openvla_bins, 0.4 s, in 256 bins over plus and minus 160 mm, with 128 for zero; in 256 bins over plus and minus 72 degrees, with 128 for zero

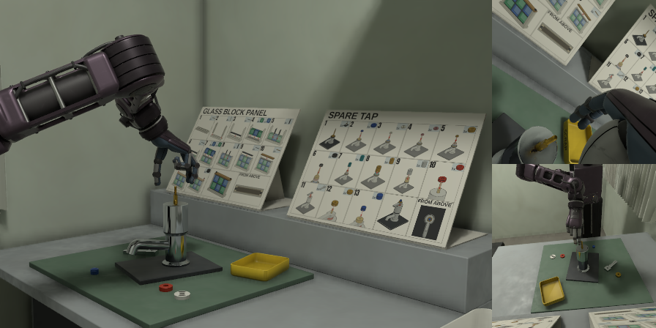R -161 35 1280, -1 99 11, 85 -5 52, 65, tips 12 0 104, 20 78 105, 5 78 105, -9 34 56, -18 33 50. Camera 1202, 1 -99 -11

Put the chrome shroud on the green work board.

128 127 137 128 128 128 207 128 128 128 128 128 128 128 128 128 128 128 128 128 128 128
